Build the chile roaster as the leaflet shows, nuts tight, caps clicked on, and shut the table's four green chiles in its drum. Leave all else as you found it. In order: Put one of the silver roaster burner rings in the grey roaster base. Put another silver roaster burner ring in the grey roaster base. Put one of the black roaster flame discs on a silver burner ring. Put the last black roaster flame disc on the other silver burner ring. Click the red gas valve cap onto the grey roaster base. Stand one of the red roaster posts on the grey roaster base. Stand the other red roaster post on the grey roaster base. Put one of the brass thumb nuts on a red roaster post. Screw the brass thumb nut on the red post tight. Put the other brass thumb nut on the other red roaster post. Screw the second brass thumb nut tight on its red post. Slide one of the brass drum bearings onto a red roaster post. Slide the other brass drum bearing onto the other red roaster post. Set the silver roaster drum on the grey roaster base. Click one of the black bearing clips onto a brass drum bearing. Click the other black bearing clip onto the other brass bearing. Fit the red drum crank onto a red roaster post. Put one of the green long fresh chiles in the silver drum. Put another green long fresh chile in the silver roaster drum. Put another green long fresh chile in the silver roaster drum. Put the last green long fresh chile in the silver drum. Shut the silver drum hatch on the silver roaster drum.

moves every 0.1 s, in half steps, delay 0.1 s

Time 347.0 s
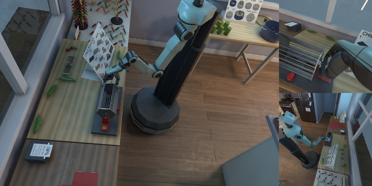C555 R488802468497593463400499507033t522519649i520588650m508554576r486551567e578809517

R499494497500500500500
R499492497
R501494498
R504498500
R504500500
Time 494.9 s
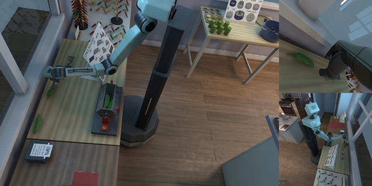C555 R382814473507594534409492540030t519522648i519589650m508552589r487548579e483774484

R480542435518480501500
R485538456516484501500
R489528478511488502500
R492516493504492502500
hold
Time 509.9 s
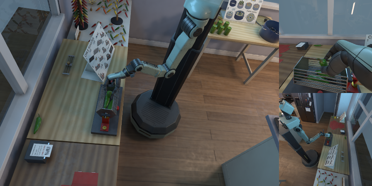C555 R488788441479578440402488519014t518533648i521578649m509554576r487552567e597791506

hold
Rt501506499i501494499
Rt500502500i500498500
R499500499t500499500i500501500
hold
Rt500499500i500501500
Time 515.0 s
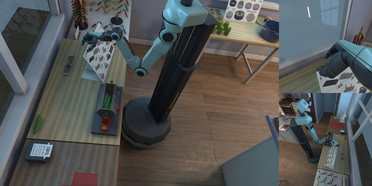C555 R438761519445578469439488578029t520523649i520589650m508552589r487548580e545789501

B530498430
B531498430
B530498430
B530498431
B530498431
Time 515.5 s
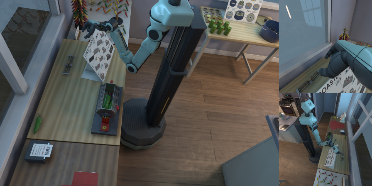C555 R432761554439578484462488592029t520523649i520589650m508552589r487548580e530789508

B529498433
B528498434
B528498436
B527498438
B526498441
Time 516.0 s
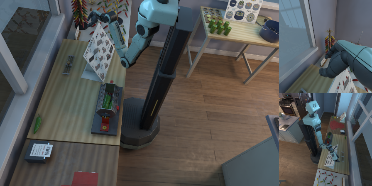C555 R435761588437578500486488598029t520523649i520589650m508552589r487548580e518789519

B525498444
B524498446
B522498449
B521498452
B520498455
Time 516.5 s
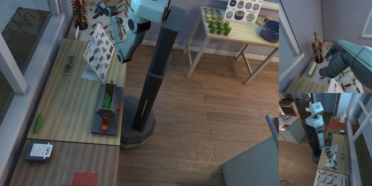C555 R444761615439578514508489599029t520523649i520589650m508552589r487548580e510789530

R499500498 B518498459
B516498463
B514499467
B513499471
B511499474
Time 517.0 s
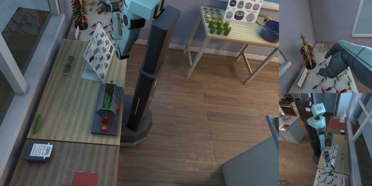C555 R453761632441578523522489597029t520523649i520589650m508552589r487548580e506789539

B509499478
B507499483
R499498499 B505499487
B503499490
hold
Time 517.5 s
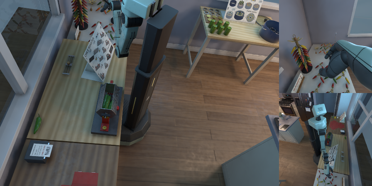C555 R458761639443578526528489595029t520523649i520589650m508552589r487548580e505789543

R501500498
hold
hold
hold
hold
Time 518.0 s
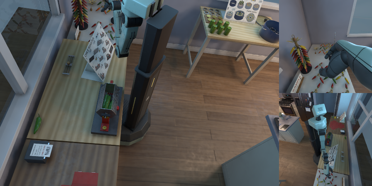C555 R459761640443578527529488595029t520523649i520589650m508552589r487548580e505789543

hold
R500500500
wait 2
R490502487500496497500 B500500500
R478504471498492496500
R460508451498488493500
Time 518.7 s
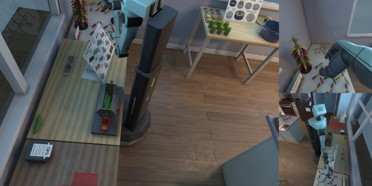C555 R458761639443578526528488595029t520523649i520589650m508552589r487548580e505789543

R446512434496484489500
R435520419496478486500
R428528408496474486500
R426534404496472489500
R429538404496472489500
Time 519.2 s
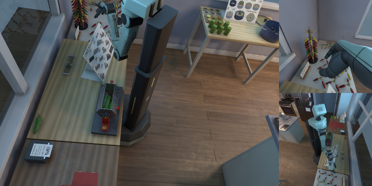C555 R443766619448584515510489599029t520523649i520589650m508552589r487548580e502790536

R433540402496472489500
R435540401496472489500
R438538396498472490500
R442536394498470493500
R448534391498470493500
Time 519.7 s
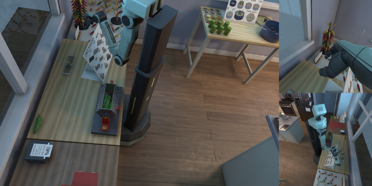C555 R425777591456590501484491598029t520523649i520589650m508552589r487548580e505792525

R452532389498472493500
R452530386500472494500
R456528385500472494500
R460526383498472496500
R463526383498472496500
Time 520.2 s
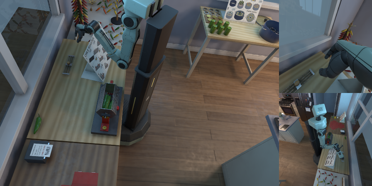C555 R412785560464593492459492591029t520523649i520589650m508552589r487548580e511792519

R464524381501474496500
R467524378501474496500
R468524379500472497500
R468524379500472497500
R471524379501472496500
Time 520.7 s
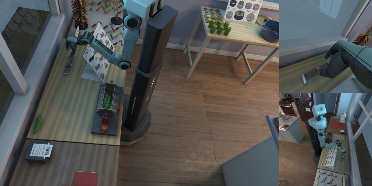C555 R403792527471595486437492578029t520523649i520589650m508552589r487548580e511792517

R472526378501472496500
R472528378501472496500
R474528379501472496500
R475526377501472496500
R475526377501472496500
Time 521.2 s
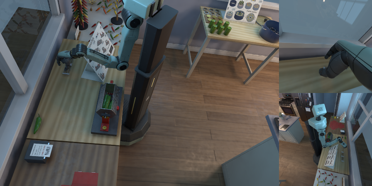C555 R396799497478596483421493561029t520523649i520589650m508552589r487548580e504792514

R474526376503474497500
R474526376503474497500
R474524376503474497500
R473524376503472497500
R474522376504474498500
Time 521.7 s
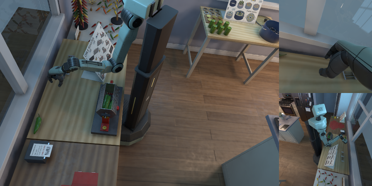C555 R389807460487598483407495537029t520523649i520589650m508552589r487548580e492789504

R472522375504474498500
R472522375506474500500
R471522376506476500500
R470522381506476502500
R469524385507476504500
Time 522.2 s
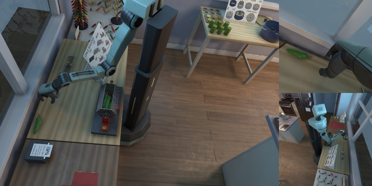C555 R382813426494599487401495514029t520523649i520589650m508552589r487548580e479782488

R471528397508478506500
R474532413509482508500
R479532438509486511500
R484528463508492512500
R490522484505496509500
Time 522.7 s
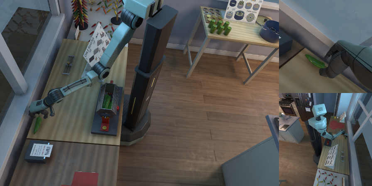C555 R375822401490599496401490494029t520523649i520589650m508552589r487548580e470770471

R494510495
hold
hold
R499500502500500500500
hold
hold
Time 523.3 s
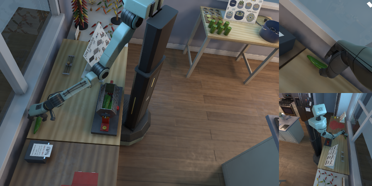C555 R374825398486599499401486492029t520523649i520589650m508552589r487548580e469768469

R495516506
R491532511
R489536509
R489532504
R492530501
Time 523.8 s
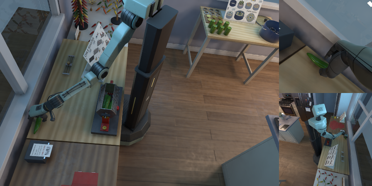C555 R372831400487599499401486492029t520523649i520589650m508552589r487548580e468768469

R494528500
R497516500
hold
hold
R500506500
hold
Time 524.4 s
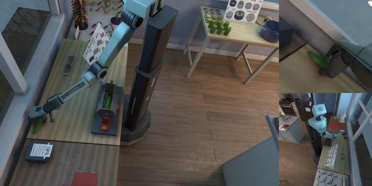C555 R370835400487599499401487492029t519523648i520589650m508552589r487548580e466766468

hold
Rt500501500i500499500
Rt500504500i500496500
hold
Ri500496500
Rt500504500i500496500
Rt500504500i500496500
Rt500504500i500496500
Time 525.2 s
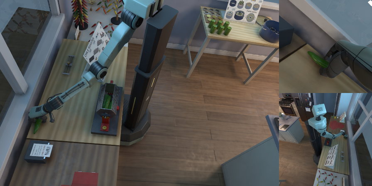C555 R371835400487599499401487492024t519525649i520585650m508552589r487548580e466766468

Rt500505500i500496500
Ri500496500
Rt501505500i501495500
Rt501505500i501495500
Rt500502500i500499500
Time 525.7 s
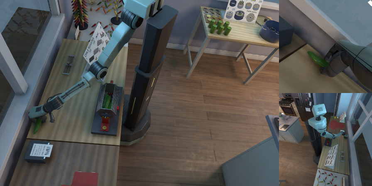C555 R370835400487599499401487492018t519529649i520579650m508552589r487548580e466766468

Rt501509498i501493498m500500498r500500499
Rt501516496i502485495m500499496r500500496
R499502502t502521495i503481494
R499482502m500500496r500500496
R502462501502496501500t502521494i503482494m500500496r500500497
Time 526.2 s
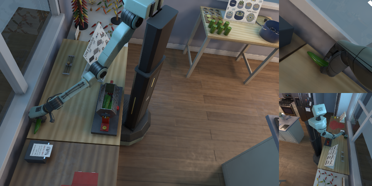C555 R370835400487599499401487492014t519531648i521576649m508551586r487548576e466766468

R510456501503478503500m500500496r500500497
R517462504506460505500m500500496r500501497
R529464509507452504500
R541464511507450501500t502519495m500500496r500501497
R553462511506448500500
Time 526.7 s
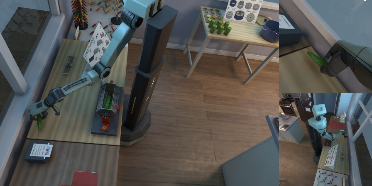C555 R375824401484599499409485463013t519532648i521576649m508552580r487549571e471773476

R563458511504446501500m500501497r500501497
R571452515504444501500
R580448517506438502500
R585446519505436504500t503520495m500501499r500501499
R589444522502434504500
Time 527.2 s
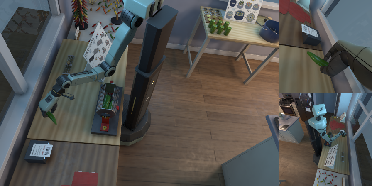C555 R394811405482598496442486420014t519532648i521576649m508553576r487551568e480782487

R591442522500432506500
R590444523500432506500
R589446525499432504500
R589446525498430506500
R587446526496432505500
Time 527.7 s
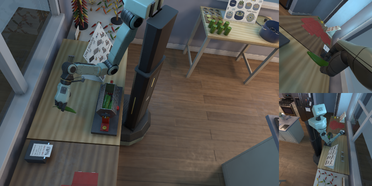C555 R419796410480596483502483402014t520532649i521576649m508554576r487551567e485786495

R586448528497432503500
R583450528495432503500
R578454526494438500500
R566460524496446499500
R547472516497460500500
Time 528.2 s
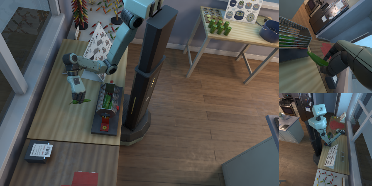C555 R442782417489594468559480421014t520532649i521576649m508554576r487551567e483785496

R529482509498476499500
R515492504500488497500
hold
hold
hold
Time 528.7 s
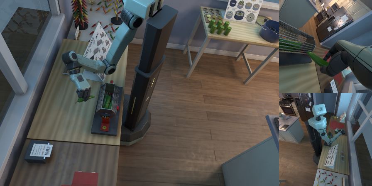C555 R448779419494593465570479432014t520532649i521576649m508554576r487551567e481784494

R500496500
R500484500e498486499
R500472500e500470500
R500460500e500460500
R502450501e495456496
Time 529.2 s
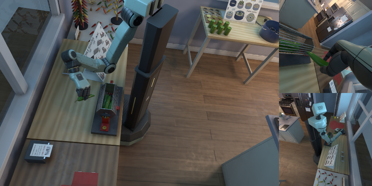C555 R448774419495594465570479432014t520532649i521576649m508554576r487551567e480781494

R502450501e495456496
R500454500e497458497
R500462500e500460500
R500464500e500460500
R500462500e500460500
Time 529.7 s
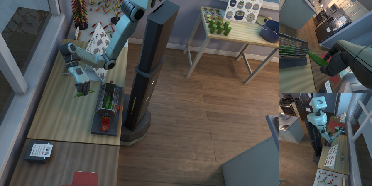C555 R448762419495594465570479432014t520532649i521576649m508554576r487551567e480769494

R500460500e500460500
R500460500e498460499
R500460500e498460499
R500462500e500460500
R500462500e500460500
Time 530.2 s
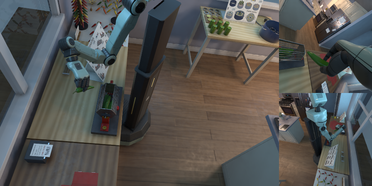C555 R448752419495594465570479432014t520532649i521576649m508554576r487551567e479758494

R502466501e502462501
R500476503e506466505
R499490502
R500498500
hold
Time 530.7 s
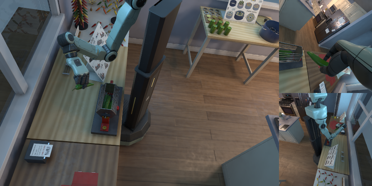C555 R448745419495594465570479432014t520532649i521576649m508554576r487551567e481749494

hold
hold
R515504507494492508500t504520494i502483495
R531512519487482515500
R549520528479474522500
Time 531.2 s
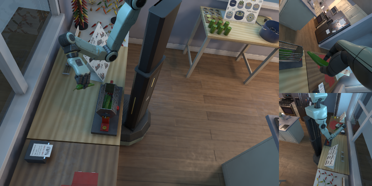C555 R450745420493592462574479436014t520532648i521576649m508554576r487551567e482750495

R563524537473466527500
R572526542464462527500
R575530542460460526500t501519495i503481494
R575532542457460524500
R572532539458462519500
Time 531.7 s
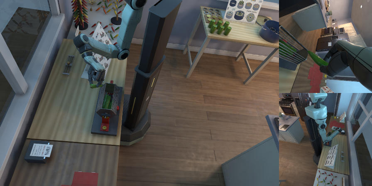C555 R468752429489572432594486470012t522534648i521576650m508554575r487551567e502757510

R573532538456464515500
R571534536456466512500
R551542527464472509500
R525550513475480505500
R506550505487488503500
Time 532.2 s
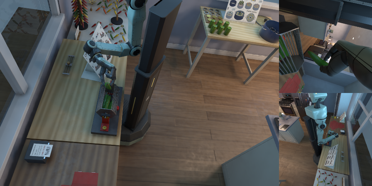C555 R486760437506540409600494503012t521534648i521576650m508554575r487551567e524758523

R499548502497496500500
R500548500
R502548501t500519495
R502544501
R500546500
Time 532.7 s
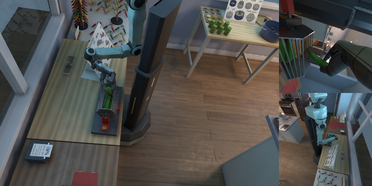C555 R486772437509536407600494507012t521534648i521576650m508554575r487551567e527757524

R498546499
R498546499
R499542502
R500536503
R500522500
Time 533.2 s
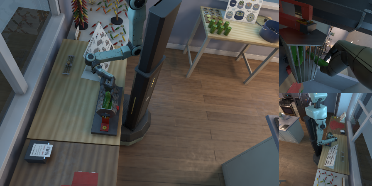C555 R486785437509536407600494507012t520534648i521576650m508554575r487551567e527757524

hold
R500500500
hold
Rt501515496i503485496
Rt500506499i501494499
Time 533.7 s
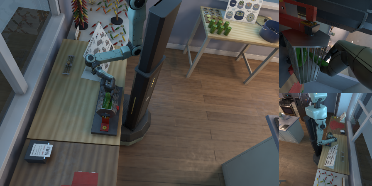C555 R486788437508537407600494507012t520534648i521576650m508554575r487551567e527757524

Rt500499500i499500500
R499498502i499500500
Ri500501500
Rt500500499
Rt500498500i500502499
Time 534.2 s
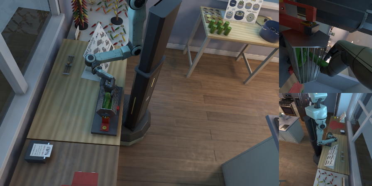C555 R486788437508537407600494507016t520531649i521578650m508554575r487551567e527757524

Rt500494500i499507499m500499503r500499503
Rt500491501i499511500m500498508r500499506
Rt500494500m500498509r500499506
Rm500500507r500499507
Rm500501506r500499506
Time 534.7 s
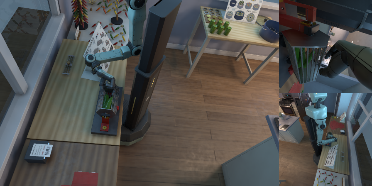C555 R486788437508537407600494507028t520523649i520588650m508551584r487550573e527757524

Rr500499505
Rm499500503
hold
Rm500500501
hold
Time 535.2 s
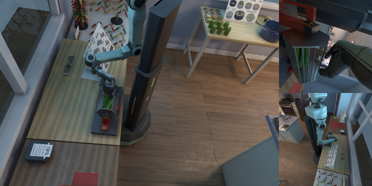C555 R486788437508537407600494507028t520523648i520589650m508552589r487549579e527757524

hold
hold
hold
hold
hold
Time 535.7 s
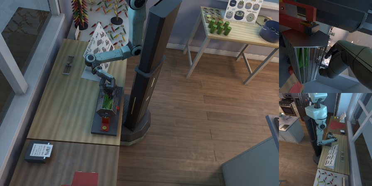C555 R486788437508537407600494507028t520523648i520589650m508552589r487549579e527757524

hold
hold
hold
hold
hold
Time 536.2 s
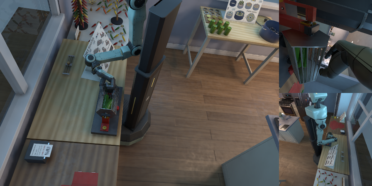C555 R486788437508537407600494507028t520523648i520589650m508552589r487549579e527757524

hold
hold
hold
hold
hold
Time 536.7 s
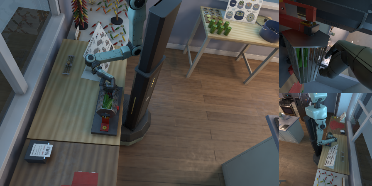C555 R486788437508537407600494507028t520523648i520589650m508552589r487549579e527757524

hold
hold
hold
hold
hold
hold
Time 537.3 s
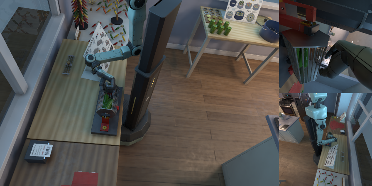C555 R486788437508537407600494507028t520523648i520589650m508552589r487549579e527757524

hold
hold
hold
hold
hold
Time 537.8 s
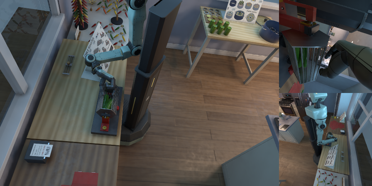C555 R486788437508537407600494507028t520523648i520589650m508552589r487549579e527757524

hold
hold
hold
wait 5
R500498500
R500482500502502501500
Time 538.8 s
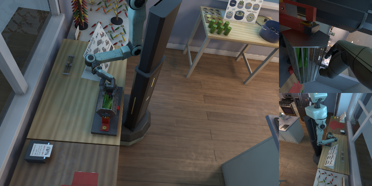C555 R486788437508537407600494507028t520523648i520589650m508552589r487549579e527757524

R500466500507508501500
R496466499520524501500
R488478498531542503500
R473486498536554501500
R460490501534558497500
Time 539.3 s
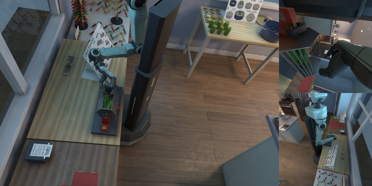C555 R483782437487553416598497483028t520523648i520589650m508552589r487549579e533756528

R446496505529560493500
R437500507525564492500
R434504510521566491500
R435506516519566490500
R437508523516566490500
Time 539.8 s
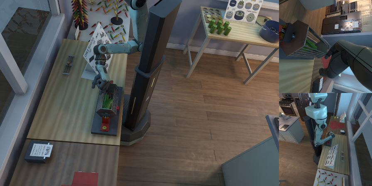C555 R467782440455572448576501435028t520523648i520589650m508552589r487549579e538754533

R438510527513566490500
R442512532509566489500
R445510537509568489500
R450510544508568491500
R455510548505568491500
